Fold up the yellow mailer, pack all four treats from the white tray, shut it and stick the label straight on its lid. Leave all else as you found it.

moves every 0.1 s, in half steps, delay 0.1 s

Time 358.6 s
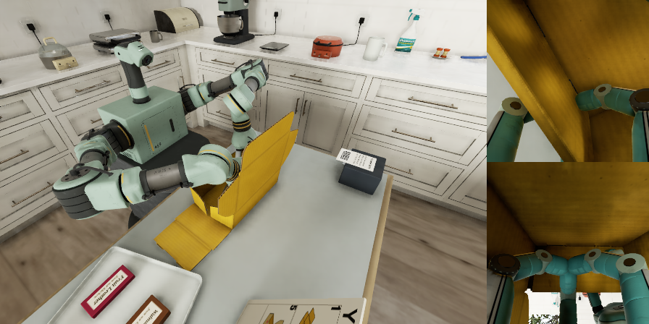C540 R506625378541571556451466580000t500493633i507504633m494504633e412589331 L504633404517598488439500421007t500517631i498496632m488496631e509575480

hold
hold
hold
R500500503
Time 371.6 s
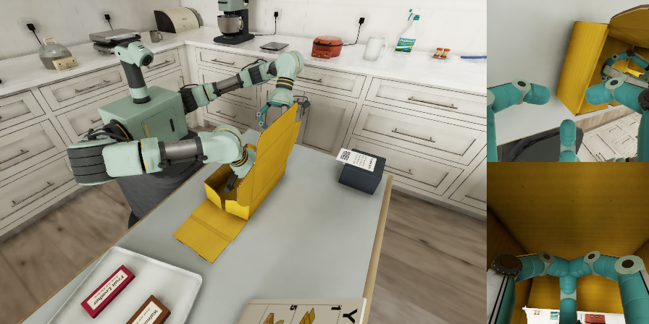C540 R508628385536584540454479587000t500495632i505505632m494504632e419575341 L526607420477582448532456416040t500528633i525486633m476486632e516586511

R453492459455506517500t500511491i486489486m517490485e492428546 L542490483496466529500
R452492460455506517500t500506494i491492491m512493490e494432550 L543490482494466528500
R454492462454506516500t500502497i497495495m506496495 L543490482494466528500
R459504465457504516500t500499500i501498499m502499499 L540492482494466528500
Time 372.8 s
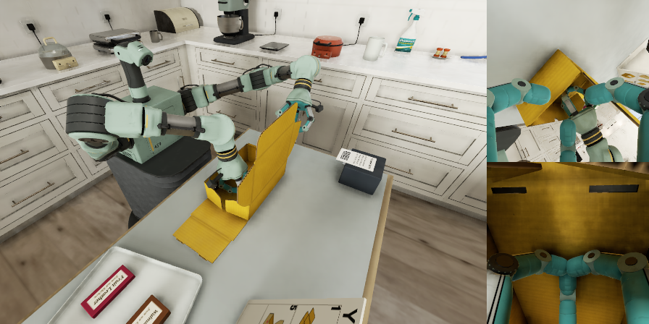C540 R496635372521598495460514591000t500492631i506503630m493504632e419558354 L540604415475571434574470440040t500528633i525486633m476486632e518590505

hold
hold
Rt500501500i500500501
hold
Rm503499499
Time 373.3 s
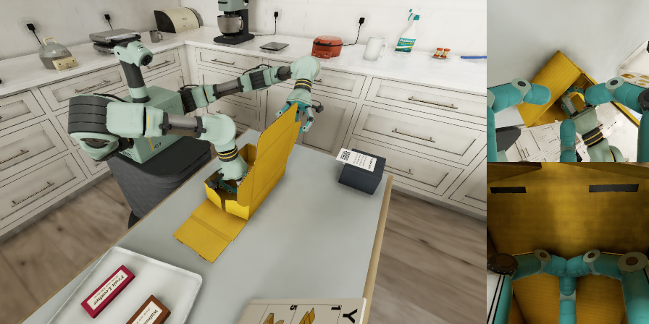C540 R496636372520598495460513591000t500492631i507503629m493504631e420559355 L541605414475571434574470440040t500528633i525486633m476486632e518590505

L501498496
L499498494
hold
hold
hold
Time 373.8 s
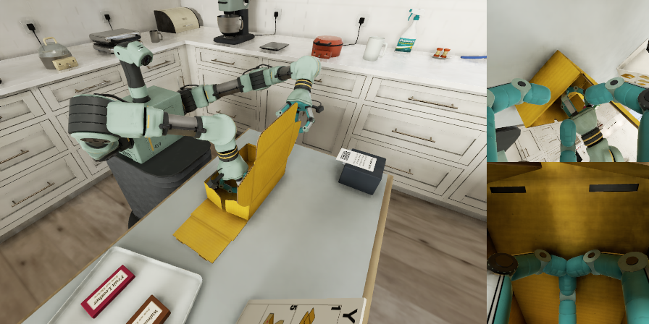C540 R496636372520598495460513591000t500492631i507502629m493503631e420559355 L541604414475571434574470440040t500528633i525486633m476486632e518590505

L507500473500496500500
L512500449500492500500
L499500430500492500500
L478500432500492497500
L461502455495492489500
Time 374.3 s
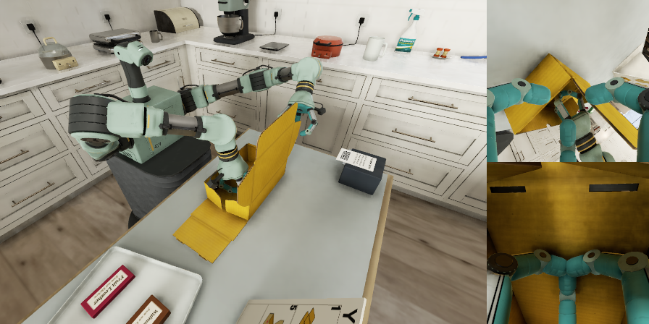C540 R496636372520598495459513591000t500492631i507502629m494503631e420559355 L542605408477571433576470442040t500528633i525486633m476486632e517590499

Ri500501501 L456504483492490480500
Rt500501500 L457508508487486471500
L455508517483484465500
Rm503499500 L457510516481482462500
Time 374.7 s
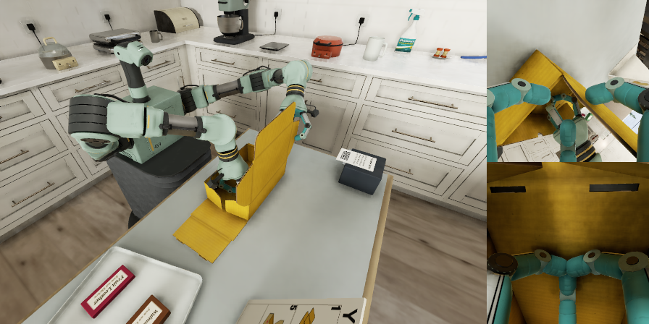C540 R496636372520598495459513591000t500492631i507502629m494503631e420559355 L536605403487570430576461448040t500528633i525486633m476486632e518591503

Ri500501502 L458510507481484462500
L460508498481484462500t500498499
L460508491483484463500
L463506483484484461500
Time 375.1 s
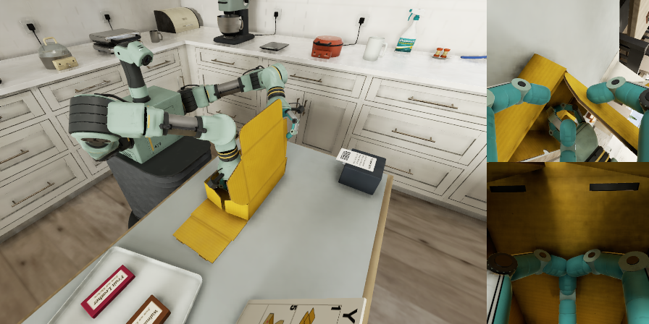C540 R496636372520598495459513590000t500492631i507502629m494503631e420559355 L530607405510562422569439461041t500530633i525486633m476486632e517594516

L464504474485484459500
L467500461488482459500t500498499
L466498448492482460500
L474496430499480460500
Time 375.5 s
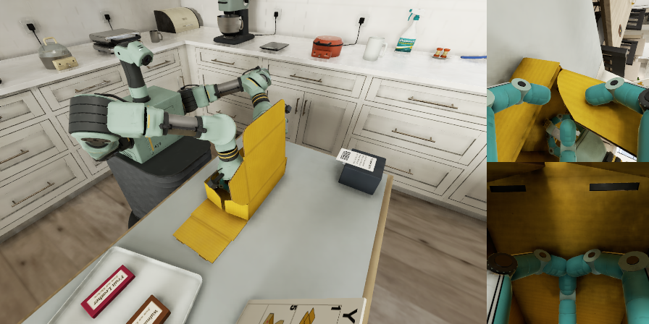C540 R496636372520598495459513590000t500492631i507502629m494503631e420559355 L525608402531550419557422474040t500528632i525486633m476486632e517594516

L487496416508478461500t500499500e493446384
Rt500501501 L506500410516476465500
L526502413519476470500t500500501
L539506429516482477500
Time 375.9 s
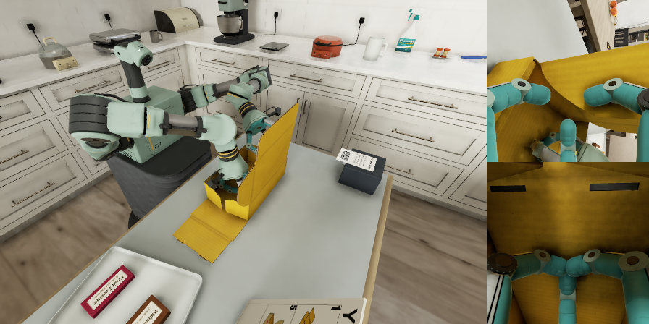C540 R496636372520598495459513590000t500492631i507502629m494503631e420559355 L523607390550542425542412478039t500526632i524486633m476486632e517587500

L541506450t500501501
L530506472
L514502491t500502501
L494496515498504506500
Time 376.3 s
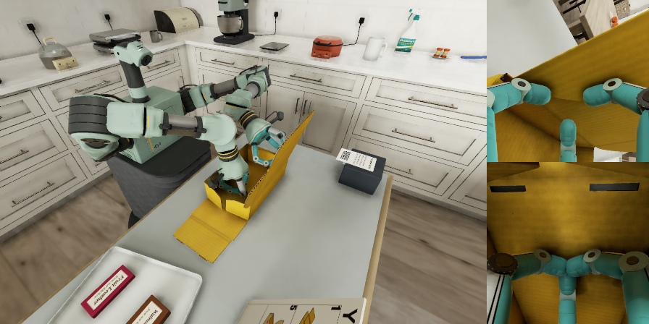C540 R496636372520598495459513591000t500492631i507502629m494503631e420559355 L529608381560542432535410475039t500526632i524486633m476486632e515584488

L477492538495508511500t500503502
L464486563490512517500t500503502
L454482578485516521500e510516596
L443480585486516522500t500502501
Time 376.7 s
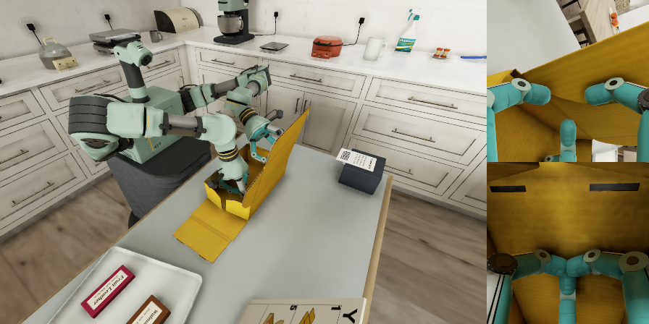C540 R496636372520598495460513591000t500492631i507502629m494503631e420559355 L526607386555542428538410476040t500528633i524486633m476486632e516585494

L439480584489514519500
L441484571493508513500t500500499
L451490554t500499499
L469494529
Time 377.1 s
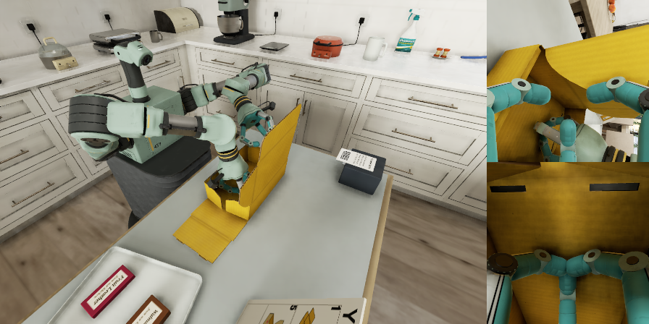C540 R496636372520598495459513590000t500492631i507502629m494503631e420559355 L516604399545542421545413480041t500530634i525486633m476486632e516587509

Lt500499500
L496500502
hold
hold
